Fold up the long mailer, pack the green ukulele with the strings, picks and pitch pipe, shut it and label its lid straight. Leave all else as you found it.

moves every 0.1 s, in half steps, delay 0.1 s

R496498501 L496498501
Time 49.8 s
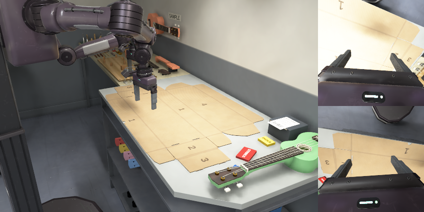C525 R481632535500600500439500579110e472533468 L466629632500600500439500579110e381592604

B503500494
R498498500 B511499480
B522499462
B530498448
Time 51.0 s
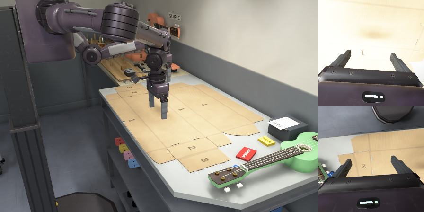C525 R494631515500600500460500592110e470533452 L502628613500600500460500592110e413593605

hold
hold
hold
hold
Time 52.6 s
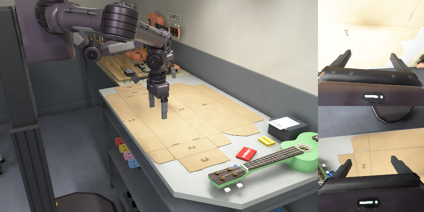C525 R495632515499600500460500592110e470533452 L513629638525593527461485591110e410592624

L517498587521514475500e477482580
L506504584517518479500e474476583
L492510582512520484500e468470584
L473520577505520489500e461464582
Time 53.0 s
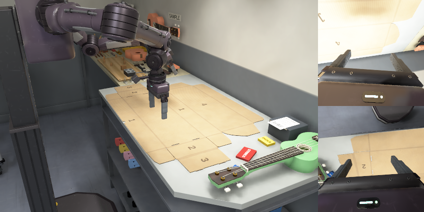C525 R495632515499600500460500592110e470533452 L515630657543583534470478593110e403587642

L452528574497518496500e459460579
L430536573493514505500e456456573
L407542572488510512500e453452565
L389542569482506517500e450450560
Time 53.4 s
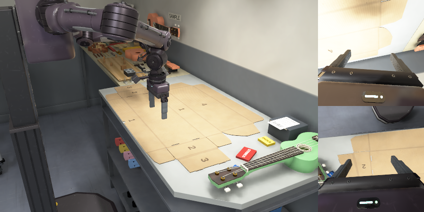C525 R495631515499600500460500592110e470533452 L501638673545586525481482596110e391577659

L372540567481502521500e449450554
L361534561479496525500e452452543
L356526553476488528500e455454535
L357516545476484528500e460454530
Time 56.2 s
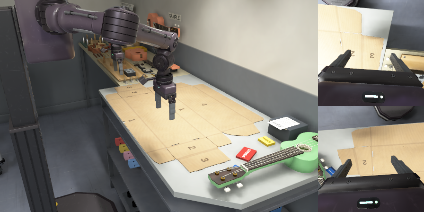C525 R505633514501600502457499590110e470538452 L432646695503600493460507591110e365555675

R558514471504498497500e501536506
R557518461504498499500e499536504
R554522452e492538499
R545524445502502502500e490540499
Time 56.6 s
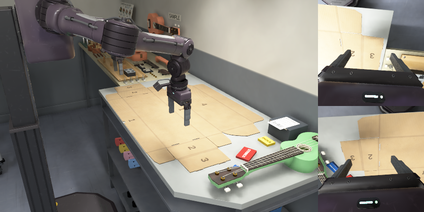C525 R518637506501600504456497590110e469546452 L432646695503600494460507591110e364555675

R534526439502502502500e490532497
R523526436502502502500e490530497
R515524437503504504500e488530498
R506522445501504504500e490524499
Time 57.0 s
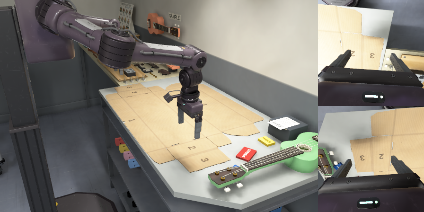C525 R525643492498600506458494591110e466553451 L433646695503600494460507591110e364555675

R502516457500504502500e496514501
R500510472e500508502
R500504486e501508504
hold
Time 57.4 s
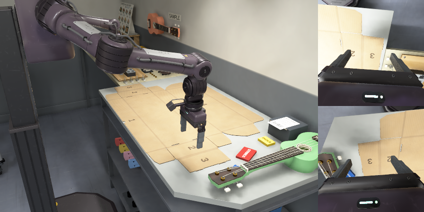C525 R525646486497600507460493591110e464555450 L433646695503600494460507591110e365555675

hold
hold
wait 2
R496496499
hold
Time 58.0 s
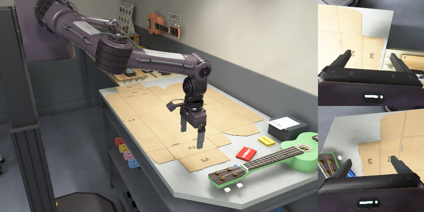C525 R525646486497600506460493591110e464555450 L433646695503600494460507591110e365554675

hold
hold
R498504500e505508507 L498504500e506508499
R498516500e505522507 L498516500e506522499
R498532500e505536505 L498532498e508536499
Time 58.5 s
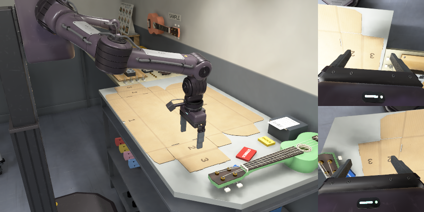C525 R525647486497600506460493591110e464556450 L432647695503600494460507591110e365556675

R498544498e505542507 L498544498e508544499
R498542498e505542507 L500542500e508542499
R498538498e505540505 L498538498e506540499
R498532500e505538505 L498532498e504538501
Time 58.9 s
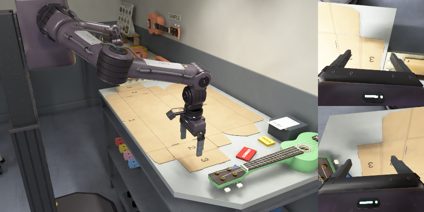C525 R525657486497600506460493591110e464565450 L433657695503600494460507591110e365565675

R498520500e504534501 L496520501e502534502
R496506499 L498506500e506518501
hold
hold
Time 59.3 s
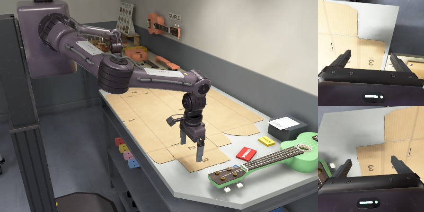C525 R525660486498600506460493591110e464569450 L433660695503600494460507591110e365569675

hold
L498500498
R513508506 L513508504
R543524520 L543524518
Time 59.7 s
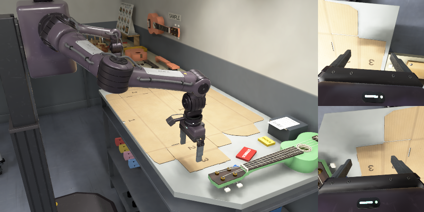C525 R525661486497600506460493591110e465570451 L433661695503600494460507591110e366570675

R554540526500500502500 L556542522
R539552521 L542552514
R515548508 L519548505
R498534500 L500534498
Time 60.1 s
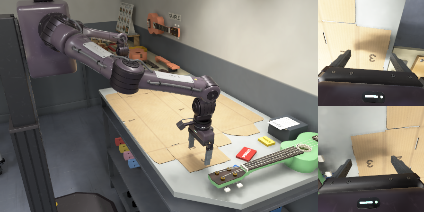C525 R535669491496600507460492591110e472575462 L443669699502600493460507591110e378575672

R492520501 L495520495
R492508503 L497508494
R492506511 L500506488
R485504522 L505506477
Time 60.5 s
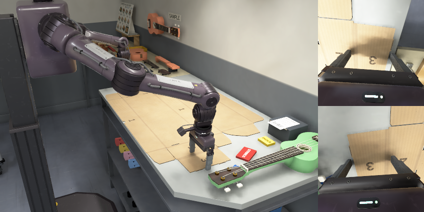C525 R535674491498600506460494591110e472577465 L443674699503600495460506591110e380577671

R484496527 L508498471
R488482516 L505482477
R482470515 L496470474
R459472508 L477470465
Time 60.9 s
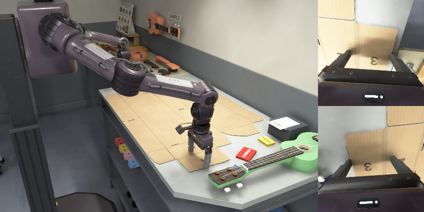C525 R534672492498600504460495592110e471576462 L443672697502600496459504591110e377576672

R439476501 L459476455
R433478498 L453478454
R440472507 L465472453
R457460522 L487460451
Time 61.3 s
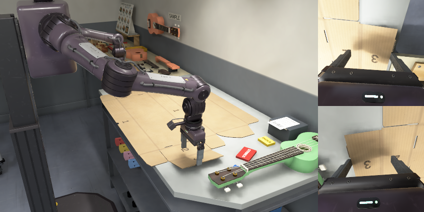C525 R525667489498600504460496592110e465573452 L435667692502600497459504591110e367573674

R468452541 L506452447
R468454557 L519454439
R465462568e513488506 L526462430e517488504
R464476574e518484512 L529476423e523484505
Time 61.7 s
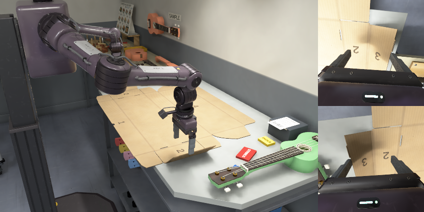C525 R517655496499600503460496592110e464568449 L435655682502600497459503591110e364568675

R465492576e521490517 L531490421e527490502
R463506576e521498521 L531504421e530498500
R469512563e515504518 L525512434e526504498
R483512533 L511512464
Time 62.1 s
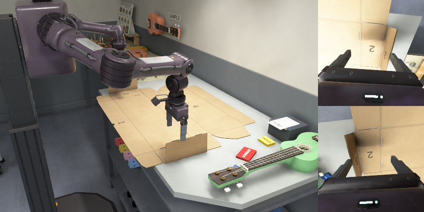C525 R511651510498600504460496592110e467566452 L441651669502600497459504591110e369566676

R495494505 L499494494
R504462485e498472486 L494462513e489474506
R525448490e510460501 L510450525e509460509
R560472509e538470539 L548472536e553470500
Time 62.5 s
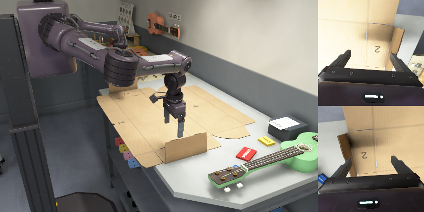C525 R511647512497600506460493591110e469562452 L443647667503600494460506591110e370562677

R589500528e557478573 L583498545e590480491
R603512540e562474594 L598512548e607478483
R602522536e555480603 L596522549e613480471
R591534527e544504609 L582536547e609500460
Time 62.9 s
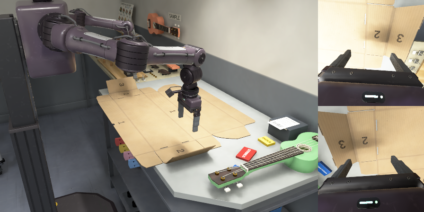C525 R528647518496600507460492591110e478557466 L458647676502600493460507591110e386558675

R569550518e532526609 L562548537e602522451
R548562513e519532606 L542560526e587534445
R537568507e511536616 L531568522e586538435
R527548504e502532599 L520550515e572532441
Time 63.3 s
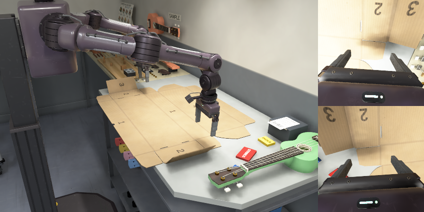C525 R545657523496600507460492591110e485560488 L474657685502600493460507591110e406560666

R510518503 L509518507e537516464
hold
hold
hold
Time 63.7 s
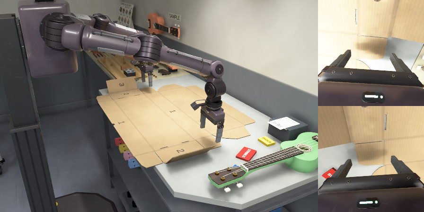C525 R550664524496600507460493591110e486564499 L478664688503600493460507591110e414564659

L495500495
hold
R490500499 L493502495
hold
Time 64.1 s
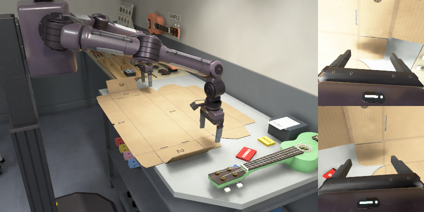C525 R550664524497600506460493591110e486564498 L477664687503600494460507591110e414564659

hold
hold
hold
R494530499 L495530495
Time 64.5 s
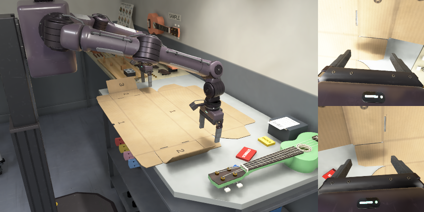C525 R549664524497600507460493591110e486563498 L477664687503600494460507591110e414564659

R492558499 L495556493
R492552503 L499552492
R494528503 L499530494
R490510503 L497510490
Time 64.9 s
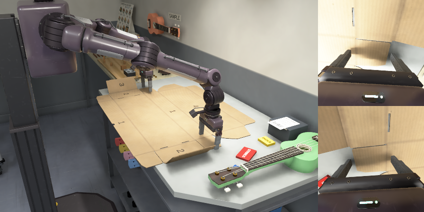C525 R549673524496600506460492591110e483572508 L477673687502600493460507591110e419571652

R487508508 L496508486
R484508514 L499508480
R481504523 L502504471
R479490523 L504490469
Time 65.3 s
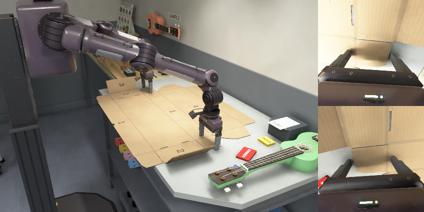C525 R549674525498600504460496592110e482573510 L478674686502600496459504591110e420572650

R482472515 L501474478
R481452521 L504452473
R478440527 L507438465
R472434542 L511436450
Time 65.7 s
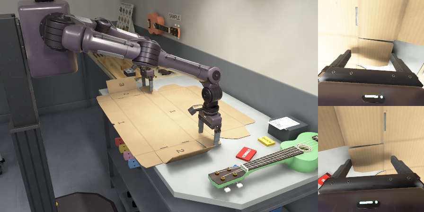C525 R548668526498600504460496592110e485565499 L478668684502600496459504591110e415565658

R470438555 L517440439
R465450566 L524450430
R462466572 L527464423
R461482576 L530482417e516492486
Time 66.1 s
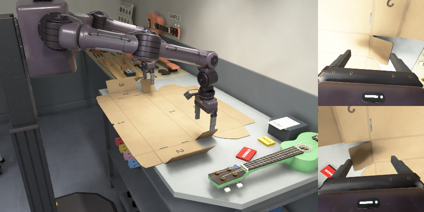C525 R545655534499600503460497592110e486560496 L482655676502600497459503591110e413560661

R461498578 L530498415
R461516578 L530516417
R462530574e497516537 L527532423
R467546565 L524548432
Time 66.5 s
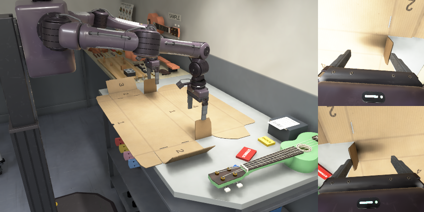C525 R536651553498600504460496591109e486559504 L490651658502600497460504591109e420559655

R471558553 L520558443
R477568540 L514566458
R479556539 L514556458
R481548525 L504550469
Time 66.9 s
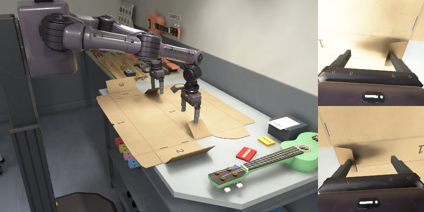C525 R532664564496600505460494591110e484567513 L495664646502600494460506591110e425567647

R486538514 L499540480
R491522505 L499522490
R494504503 L499504494
R493474505 L501472490
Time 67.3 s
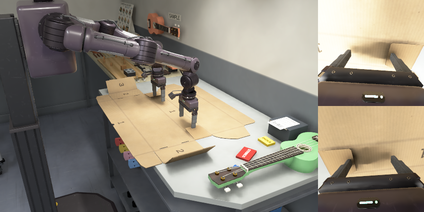C525 R530670567497600506460494591110e482570517 L496670643503600495460506591110e427570643

R488442512 L498440484e494466527
R474438514 L476434475499498496500
R448456518500500498500 L449452457503498493500
R425484525496500499500e503492495 L427478444505500493500
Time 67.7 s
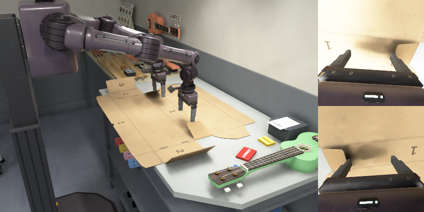C525 R526661570497600506460493591110e485564510 L494660639504600495459506591110e420564654

R408508536496500499500e497510507 L416496433507500491500
R401522541496500499500e492522515 L411504430507500491500
R399524539496500499500e491522523 L408502426507500491500
R397522539496500499500e488524532 L406504425508500489500
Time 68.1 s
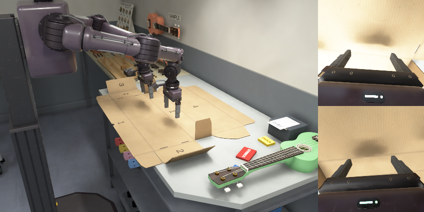C525 R506663578499600503460497591110e484567511 L475659624511599501459504591110e408566663

R400520537496500499500e487522536 L406504425508502489500
R437510523 L406504425509502491500
R477504505 L411504428509500491500
L429506442506500489500
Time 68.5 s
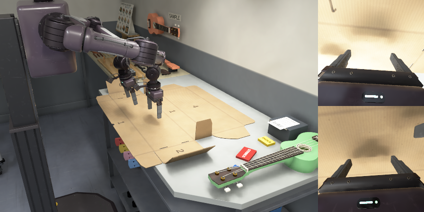C525 R489666584500600500460500592110e482570516 L454660608520598508460501592110e406571663

L448508461506500489500
L455510470506500489500e484554486
L453512470505500489500e448598479
L447518471508500483500e428608476
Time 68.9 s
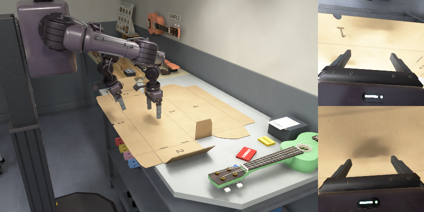C525 R489666584500600500460499592110e482570516 L443662599528595512460500592110e401584660

L441526472512500474500e432578479
L437530469514500470500e475528492
L435530469514498470500e533496487
L437528473512500472500e566492468
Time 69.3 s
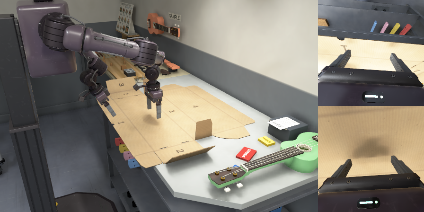C525 R489666584500600500460500592110e482570516 L430668592546587520459500591110e395594656

L444526476512500472500e570498453
L466516487508500483500e543502465
L485504496e515498490
L496500501500500500500
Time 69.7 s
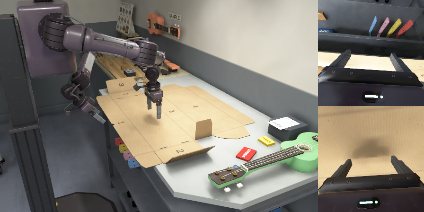C525 R489666584499600500460499592110e482570516 L420672588559577526459500591110e405594649

L498500500
hold
hold
R502498498 L500498500
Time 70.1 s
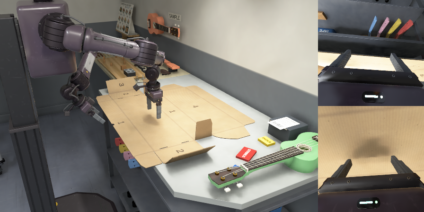C525 R489666584500600500460500591110e482570516 L420672588559577526459500591110e405594649

R504496497
L500498500
L500498500
hold
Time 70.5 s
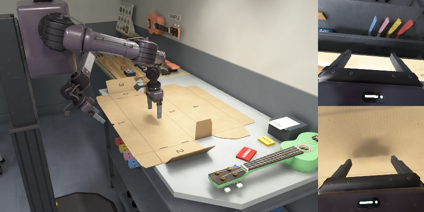C525 R490666584500600500460499592110e482570516 L420672589559577526459500591110e405594649

hold
R496526499 L511516505
R495550497 L522532509
R497546496 L528538510
R500530498 L528534510
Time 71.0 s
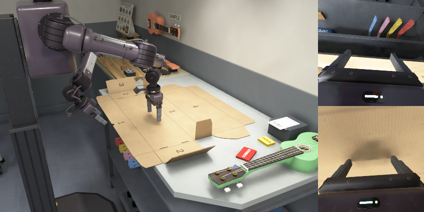C525 R489672584499600500460500591110e481573517 L423676590559577526459500591110e409592647

R498520498 L523518509
R498526498 L519500507
L513486506e499482518
L509474505e488482530
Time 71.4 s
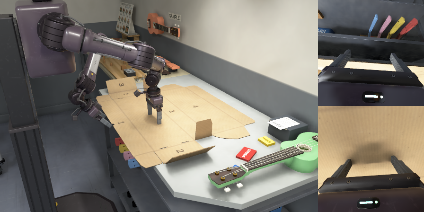C525 R490674584500600500460500592110e480574518 L428680592559576526459500591110e415586646

L509460505499500504500e470484545
L513450506495500509500e446488556
L519448507494500513500e414500563
L525448506492500515500
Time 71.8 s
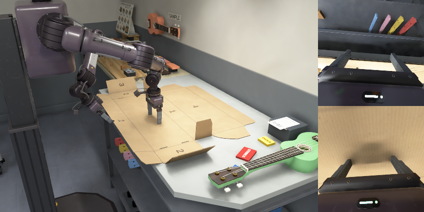C525 R490674584500600500460500592110e480574518 L430672593554581524460500592110e403585658

L527456508494498513500
L525466506495498509500
L527470504495498507500e403540500
L529472506495498505500e400544482
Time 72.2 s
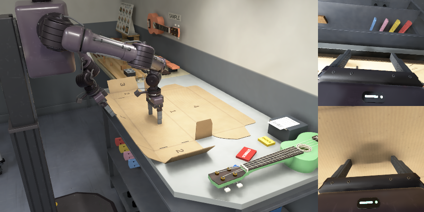C525 R490674584500600500461500592110e480574518 L433665594544588520460499592110e377595661

L534472509497498505500e403552461
L538472515497498505500e410558440
L543474518497498505500e423558426
L550478523e453548430
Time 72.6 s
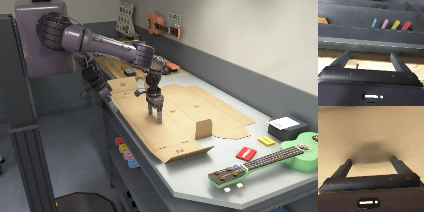C525 R490674584501600500461500592110e480574518 L437660596540590517461500592110e360604652

L554484526e488536443
L559492528e510526460
L561500528
L559512528
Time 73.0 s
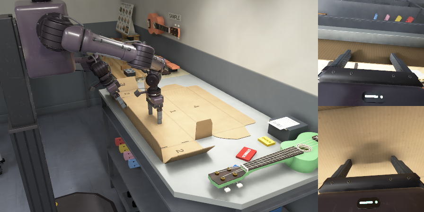C525 R490674584501600500461500592110e480574519 L449658601538591516461501592110e355615636

L554522526
L548532523
L541540520
L533548517
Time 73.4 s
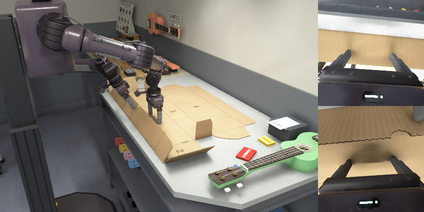C525 R490674584500600500461500592110e480574519 L459663605539591516460501592110e363614639

L526550514
L520546513
hold
hold
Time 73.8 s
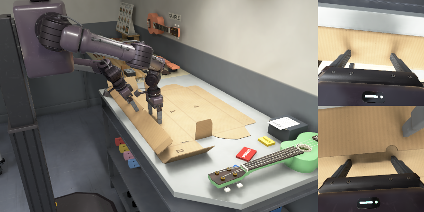C525 R490674584502600501461500592110e480574519 L462666607541590517460500592110e366612643

R491526495499498504500 L511532508
Le522494511
Le536484523
Le541476528
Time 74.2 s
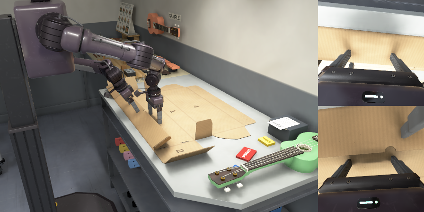C525 R490674584501600500461500592110e480575519 L463668607540590517460500592110e369611645

Le543470534
L507520505e546466536
Le548462536
Le548460536
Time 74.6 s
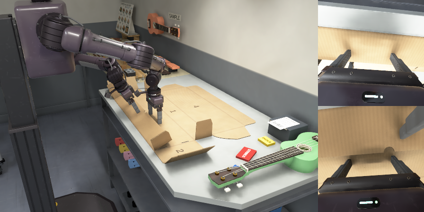C525 R490674584501600500461500592110e480574519 L463669607539591517460500592110e376607650

Le549456531
Le549454529
Le546454524
Le548452521
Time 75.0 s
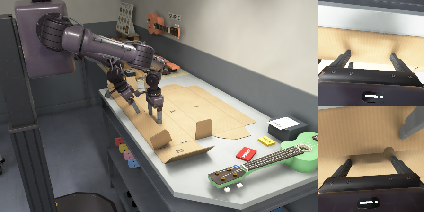C525 R490674584501600500461500592110e480574519 L463669607539591517460500592110e388596657

Le549450519
Le548450513
Le548448509
Le547450503
